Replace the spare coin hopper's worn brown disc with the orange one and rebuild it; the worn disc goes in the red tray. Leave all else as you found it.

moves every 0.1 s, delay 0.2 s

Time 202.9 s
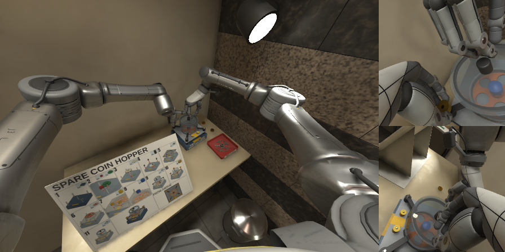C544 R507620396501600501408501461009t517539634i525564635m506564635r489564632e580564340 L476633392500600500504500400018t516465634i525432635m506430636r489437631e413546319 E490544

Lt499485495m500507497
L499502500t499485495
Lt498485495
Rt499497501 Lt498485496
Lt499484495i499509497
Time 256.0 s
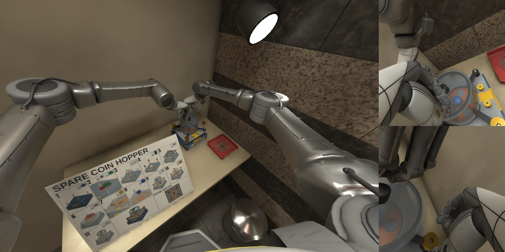C544 R500636414501600500404501526045t513516635i525577635m507577635r489578631e572567341 L493621384501600500441500419000t518454632i524443633m506440633r489436632e409546317 E490544

R532501519t500503500 Lt499504501i501497501
R515501539t500501500
R488502532t500499500m499491498
R468501510i498493499 Lt499501501i500498501
R468499481m500499500e496498501 Lt500496500i500500501m500500501
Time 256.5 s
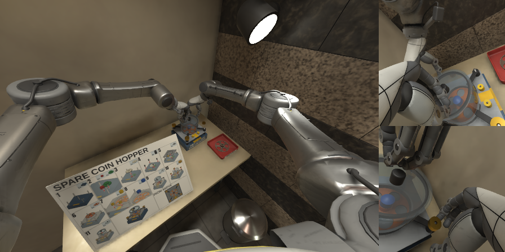C544 R508636418500600500403500526039t514525634i526581636m507579635r489578631e579567340 L493621384501600500441501419000t518454631i524442633m506440633r489436632e409547318 E490544

R488499465e529493496 Lt500492498i500502500m500501500
R515500465 Lt500494498
R533500485t502509499 Lt499497499i500499500m500499500
R532501519t500503500 Lt499501500i500498501m500498501
R514501538t500501500i500501500 Lt499503501i500497501m500497501
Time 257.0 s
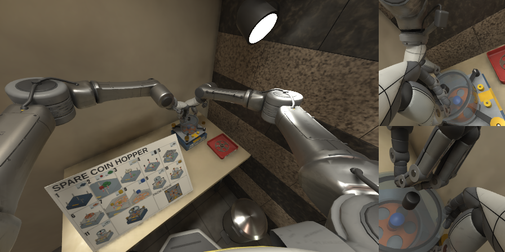C544 R503635408501600501404501526038t514523634i525577635m507577635r489578631e581565340 L492621384500600500441501419000t518453631i524443633m506441633r489436632e409546318 E490544

R488502532m499491498 Lt499504502i500497502
R469501511i499493499
R469499482i500498500m499500500e494496502 Lt499501501i500498501m500498501
R488499466m500501500e527492497 Lt499502501i501497501
R515500465 Lt499503501i501496501
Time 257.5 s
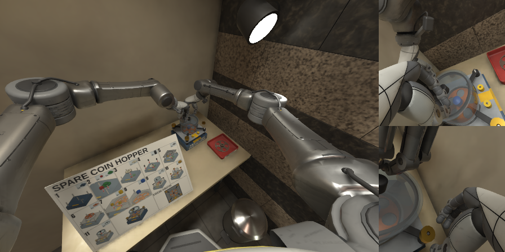C544 R500636418500600500403500526038t514523634i525578635m507577635r489578631e570568341 L493621384501600500441501419000t518454632i524443633m506439633r489436632e409546317 E490544

R532500484t501509499 Lt499504502
R532500519t500502500
R514501539 Lt499503501
R487502533m498490499 Lt499504501
R469501511i498493499
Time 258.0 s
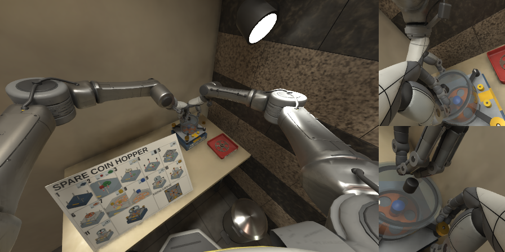C544 R508635413500600500403500526043t514524634i527583636m507584636r489578631e583566339 L493621385500600501441501419000t518453632i524441633m506439634r489436632e408546318 E490544

R469500482m500499500e495496501
R489499466e527491497 Lt499499500i500499501m500499501
R515500466i500501500 Lt500494499i499502500m500501501
R532500484t501509499i500501500m500501500 Lt500493498m500501500
R532500519t500502500 Lt500495499
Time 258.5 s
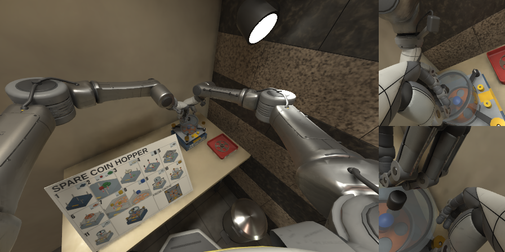C544 R499635410501600500403501526041t514520634i525577635m506577635r489578631e576565341 L493621384500600500441500419000t518454631i524442633m506440633r489436632e409546317 E490544

R520501538 Lt499498499i500500501m500499500
R512502530m498490498 Lt499502501i500499501m501498501
Ri497490499 Lt499504501i501498501m501497501
R503500501i499492499m500499500 Lt499504502i501496502
Ri499495500 Lt499505502
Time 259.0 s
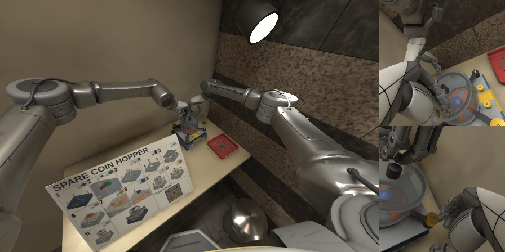C544 R510636418500600500403500526039t514524634i525581635m506578635r489578631e578567340 L493621384501600500441501419000t518454632i524443633m506440633r489436632e409546317 E490544

R499497500t500497500i499498500m500504500r500503500 Lt499506502i501495502m500497502
R496492501t499496500i500501500m500504500r500504500
R495487502500501500500 Lt499507502
R500487501500504500500i501503500
R508494501500509500500i501503500
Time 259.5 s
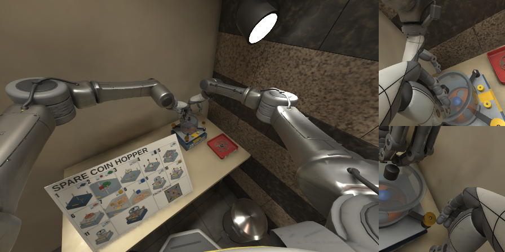C544 R509633419500600500404500527043t514521634i524578635m506581635r489582631e577565341 L493621384501600500442501419000t518454632i524443633m507439634r489436632e408546317 E490544

R517508502500517500500e518497496
R523522503500523500500e521500494
R526528503500525500500
R526528502500526500500
R525528502500526500500
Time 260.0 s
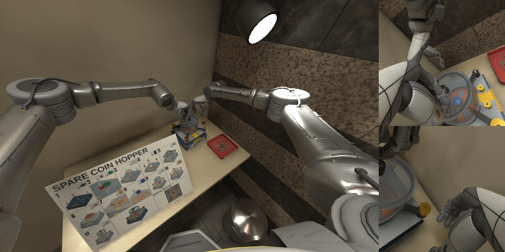C544 R517637420501600500414501552045t514520634i525581635m506581635r489582631e585563339 L493621384501600501442501419000t518454632i524443633m507439634r489436632e408546317 E490544

R522526502501523500500
R515525501501515500500
R508520501500508500500
R502512500500504500500
hold
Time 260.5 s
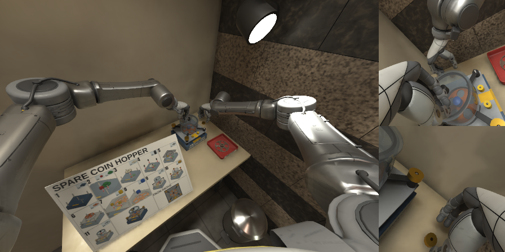C544 R528650421500600500439500579045t514520634i525581635m506581635r489582631e593568335 L493621384501600501441501419000t518454632i524443633m507439634r489436632e408546317 E490544

R499500499
hold
Lt499506502
hold
R498500499
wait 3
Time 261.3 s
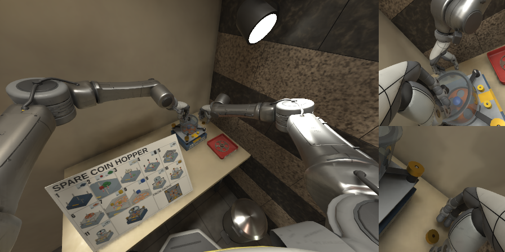C544 R528652421500600500441500581045t514520634i525581635m506581635r489582631e592571335 L493621384501600501441501419000t518454632i524443633m507439634r489436632e408546317 E490544

R498506500t501504500i500498500m500498500r500498500
R498513501t501506500i500495500m500495500r500495500
R498515501t501505500
R499512501t500504499i500498500m500499500r500496500
R499507499t501511498i499495499m500498499
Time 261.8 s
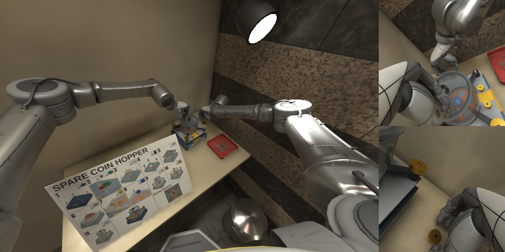C544 R527656422500600500441500581038t514524634i525578635m506578635r489579631e590574335 L493621384501600501441501419000t518454632i524443633m507439634r489436632e408546317 E490544

R499503499t500501500i500499500m500499500
Rt500498500
hold
Rt500500501i500499500m500499500r500499500
Rt500503500i500495500m500496500r500495500
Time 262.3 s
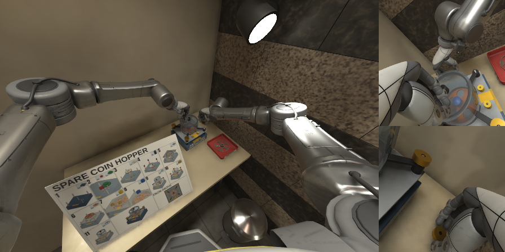C544 R527658422500600500441500581031t515529634i525575635m506576635r489576631e590575335 L493621384501600501441501419000t518454632i524443633m507439634r489436632e408546317 E490544

Rm500496500
Rt501505500i500496500m500496500r500495500
Ri500495500m500495500r500495500
Rr500495500
Rt501504500i500495500m500495500r500495500
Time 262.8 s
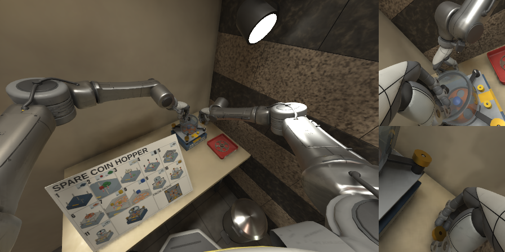C544 R527658422500600500441500581025t515530634i525571635m506572635r489571631e590575335 L493621384501600501441501419000t518454632i524443633m507439634r489436632e408546317 E490544

Rt500505499i499498500m500499500r500496500
Rt501514496i499495498m500498499
Rt502522492i498491496m500496497
Rt502523492i499488496m500494497
Rt502521493i498487496m500492497r500499500
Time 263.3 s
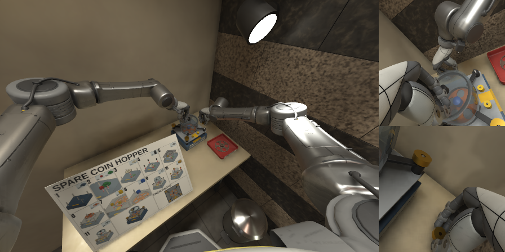C544 R527658422500600500441500581020t516532634i525568636m506569636r489565631e590575335 L493621384501600501441501419000t518454632i524443633m507439634r489436632e408546317 E490544

Rt501519494i498486496m500491497
Rt501519494
Rt501520493
R500498499t501521493
R500491498t501521493i499488496
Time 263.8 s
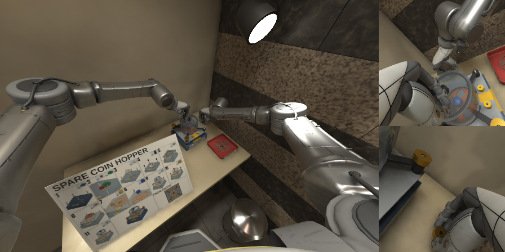C544 R527658422500600500441500581018t516534634i525567635m506569635r489563631e590575335 L493621384501600501441501419000t518454632i524443633m507439634r489436632e408546317 E490544

R499483496500501500500t501521493
R498478486500506500500t501521493
R497475475499512500500t501520493e523491492
R496471466499516500500t501520493e525493490
R496468460500519500500t501520493e525493489
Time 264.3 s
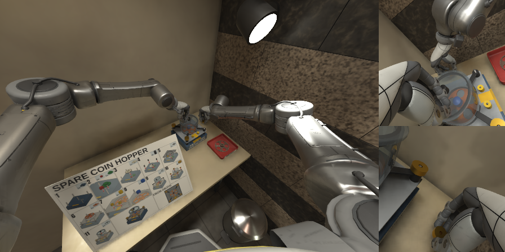C544 R527652419500600500444500583018t516535634i525567635m506569635r489563631e594572334 L493621384501600500441501419000t518454632i524443633m507440634r489436632e409546317 E490544

R495467456500523500500t501520493
R495469456499524500500t501520493
R495476459499522500500t501520493
R496485463499519500500t501520493
R497493472499515500500t501520493
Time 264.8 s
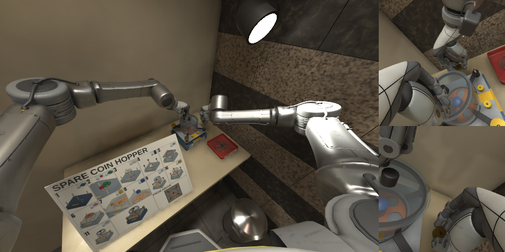C544 R525636399500600500477499597018t516535634i525567635m506569635r489563631e607569328 L493621384501600501441501419000t518454632i524443633m507439634r489436632e408546318 E490544

R497499482499511499500t501520493
R498501491499506499500t501520493
Rt501520493
R499500499t501520493
Rt501520493
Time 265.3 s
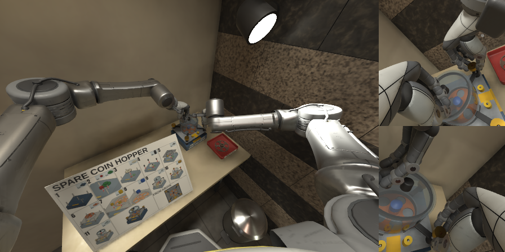C544 R524632386500600501502499600018t516535634i525567635m506569635r489563631e607571328 L493621385501600501441501419000t518454632i524443633m507439634r489436632e408546318 E490544

Rt501520493
R498500500t501520493
R497501500t501520493
Rt501520494
R499502500t501520494
R499502501t501520493
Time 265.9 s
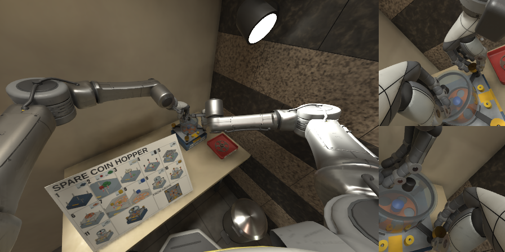C544 R524632386500600500501500600018t516535634i525567635m506569635r489563631e607571328 L493621384501600501441501419000t518454632i524443633m507439634r489436632e408546318 E490544

R499502500t501520493
R499502500t501520493
Rt501520493
R499503500t501520493e498497502
R499503500t501520493e497498502
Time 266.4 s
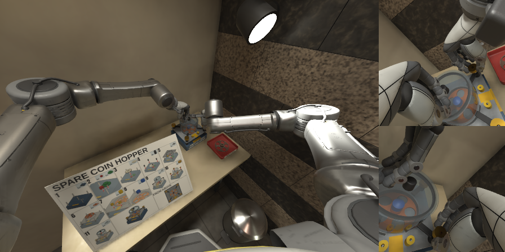C544 R524633386500600500502500600017t516535634i525567635m506569635r489563631e606572328 L493621385501600501441501419000t518454632i524443633m507439634r489436632e408546318 E490544

R499503500t501520493e497502501
Rt500520493
R499501499t500520493
Rt500520493
Rt500519493
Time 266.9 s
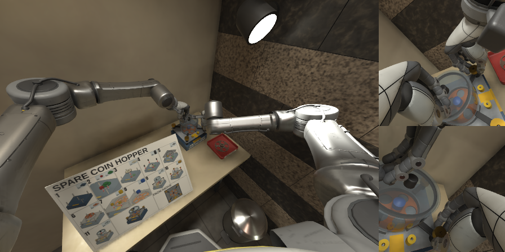C544 R524635386500600500502500600017t516535634i526567635m506569635r489563631e606572328 L493621384501600501441501419000t518454632i524443633m507439634r489436632e408546318 E490544

Rt500519493
R499500500t500515496i498491497m500493498
Rt500505499i499497499m500498499
Rt500499500i500501500m500501500
Rr500501500
Ri500501500m500501500r500502500
Rt500500499i500501500m500501500
Rt500498500i500503500m500503500r500504500
Rt499493500i500507500m500507500r500509500
Rt499491500i500508500m500507500r500512500
Rt499493500m500504500r500510500
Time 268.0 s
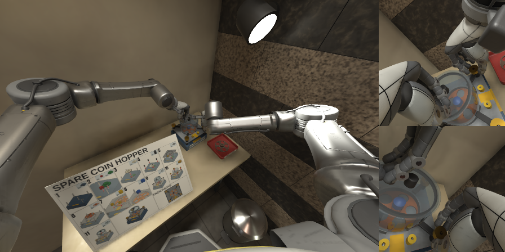C544 R524635386500600500501500600023t516532634i525570636m506572636r489566631e606572328 L493621384501600501441501419000t518454632i524443633m507439634r489436632e408546318 E490544

hold
Rm500499500
R502500498i499500500
R512502490 L497513498
R522503484 L497514498
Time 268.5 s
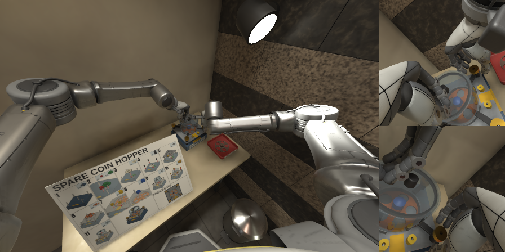C544 R524635386500600500501500600038t514524634i525578636m506578636r489578631e606572328 L493621384501600501441501419000t518454632i524443633m507439634r489436632e408546318 E490544

R518503487
R507502494i500494499 L497515498
Ri500494499 Lt499505502
Ri500496499
Ri500496499
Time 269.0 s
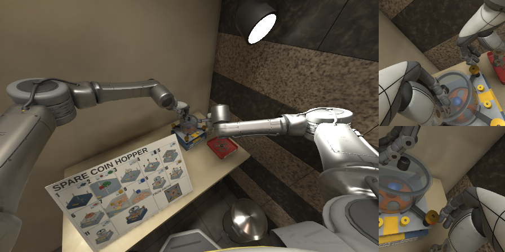C544 R530636382500600501502500600039t514524634i525579636m506578636r489578631e612572324 L492621385500600501441501419000t518454632i524443633m507440634r489436632e408547318 E490544

hold
R498500503
R497500520
R492500536i501498500
R476499530i501501501e471501518
R462499509500501500500i500502501e468503518
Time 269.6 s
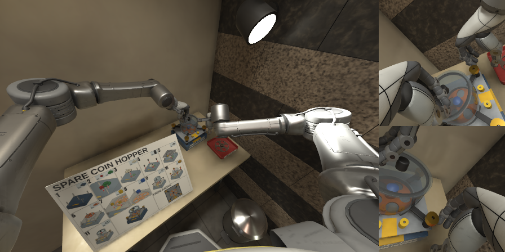C544 R530636385500600500502500600037t514524634i524575635m506578636r489578631e611572325 L492621385501600501441501419000t518454632i524443633m507439634r489436632e408547318 E490544

R467499482
R487500466t502511500
R519500472t501504500i500501500
R540500491t500501500e533492482
R533502516t500499500m499491498e517490492
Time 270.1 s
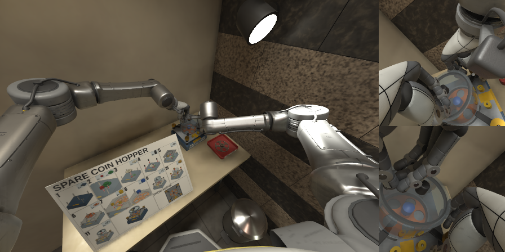C544 R519636385500600500502500600038t514523634i525577636m506578636r489579631e603574330 L493621385501600500441501419000t518454632i524443633m507439634r489436632e409547318 E490544

R510502533i497492499m500494498 L497515498
R479499529m500499499
R462500510i500499500 Lt499506502
R467499483m500501501
R487499466t502511499e501502499
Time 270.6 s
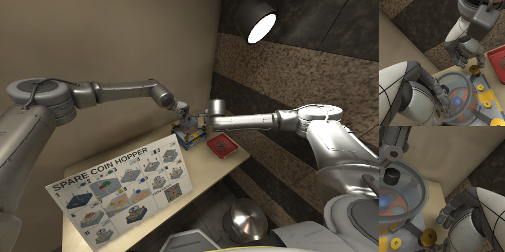C544 R527636392500600499502501600041t513520635i524577635m507576635r489578631e606572328 L492621385501600501441501419000t518454632i524443633m506439634r489436632e408547318 E490544

R519500471t501504500
R540500491t500501500 Lt499505502
R533502516m499491498 Li500496502
R510502533t500499500m499494498
R479500529m500499499
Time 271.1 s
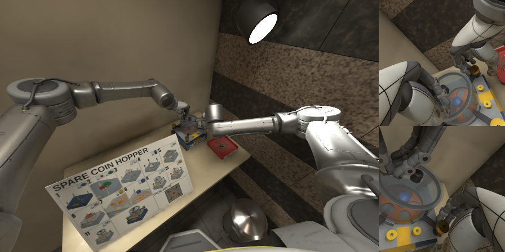C544 R526635383500600501502499600043t514525634i527585636m507582637r489579631e610572326 L493621384501600501441501419000t518454632i524443633m507439634r489436632e409546318 E490544

R462500510e467505518
R467499483e481503510 Lt499505502i501495502
R487499467t502510499 Lt499506502
R519500471
R540500491t500501500
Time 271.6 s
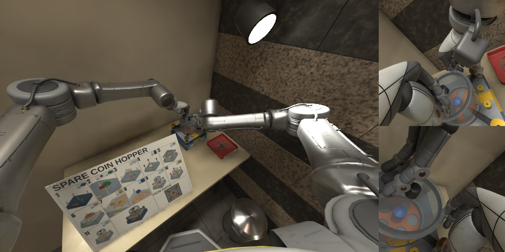C544 R519636389500600499502501600040t514521634i525577636m507577635r489578631e602573331 L493621385501600500441501419000t518455632i524443633m506440634r489436632e409547318 E490544

R533502516 Li501494502
R510502533t500499500m499494499
R479500529m500499500e473500517
R462499510e468503518
R467498483e481506509
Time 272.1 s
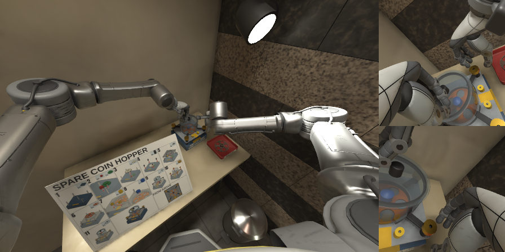C544 R529636389500600500502500600037t514524634i525578636m507577635r489578631e608572327 L492621385500600501442501419000t518455632i524443633m506440634r489436632e408547318 E490544

R488499467t502510500e501506498 Lt499505502i501495502
R519501471t501504500e523499487
R540501491t500501500 Lt499504502
R532502516
R510502533t500499500m499494499 Lt499505502
